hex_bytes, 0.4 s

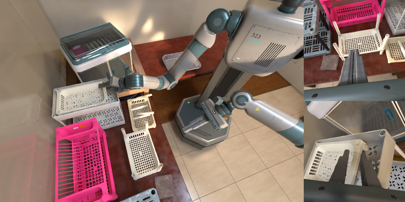R -270 662 537, -81 52 27, 59 74 34, 25. L 181 618 254, -71 67 -22, -29 0 96, 0. Camera 952, 3 83 55, 100 -3 0

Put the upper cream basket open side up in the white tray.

8137D05C1800800800CD0800800800800800800F5F
